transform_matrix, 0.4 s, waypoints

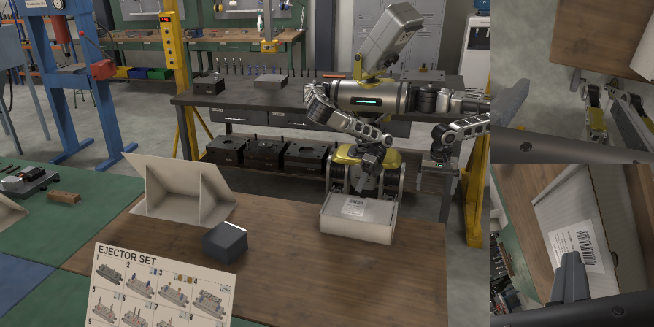R 341 23 125, 69 -27 -67, -68 7 -73, 0. L 300 280 143, 0 0 -100, 0 -100 0, 100. Base. Camera 1690 191 939, -81 -37 -46, -38 92 -8
right matrix: -0.250 -0.677 0.692 0.341 -0.959 0.075 -0.273 0.023 0.133 -0.732 -0.668 0.125; gripper: 0.000
left matrix: 1.000 -0.004 -0.002 0.300 -0.004 -1.000 0.002 0.280 -0.002 -0.002 -1.000 0.143; gripper: 0.100
base: 0.000 0.000 0.000

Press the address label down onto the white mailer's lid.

right matrix: -0.295 -0.770 0.565 0.363 -0.955 0.233 -0.181 0.015 0.008 -0.593 -0.805 0.106
